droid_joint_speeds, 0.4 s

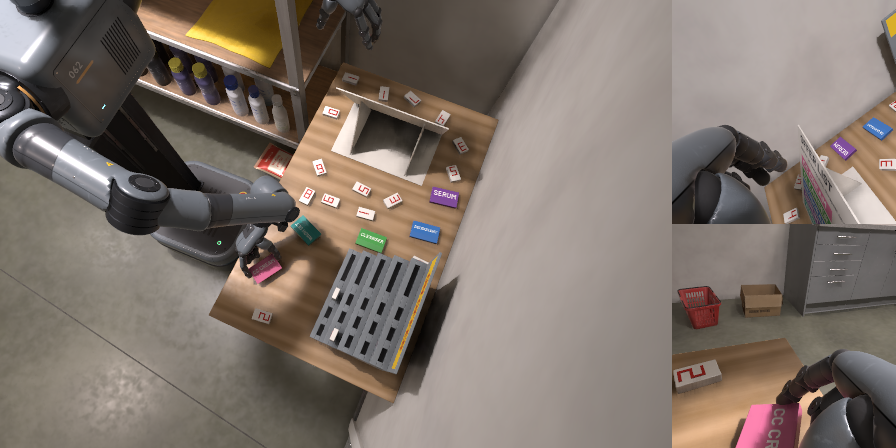R joints 84 29 -122 69 -93 82 22, 522 -220 35, 40 -29 -87, -65 -75 -5, 50, tips 16 2 124, 28 92 126, 6 44 71, -13 40 63. L joints -19 140 28 116 105 -43 51, 571 258 431, 0 0 -100, -100 0 0, 96, tips 17 13 122, 29 -106 123, 6 -107 125, -18 -107 121. Torso joints 779. Base. Camera 803 -372 1145, -12 29 -95, 93 37 0

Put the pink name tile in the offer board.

[0.05, 0.09, 0.07, 0.05, 0.07, 0.01, 0.04, 0.64, 0.002, 0.003, -0.001, 0.000, 0.003, 0.000, 0.000, 0.000, -0.010, 0.000, 0.000, -0.005, 0.01, 0.00, 0.00, 0.01, 0.00, 0.00, 0.00, 0.00, 0.000, 0.000, 0.000, 0.000, 0.000, 0.000, 0.000, 0.000, 0.000, 0.000, 0.000, 0.000, 0.000, 0.000, 0.000, 0.000]
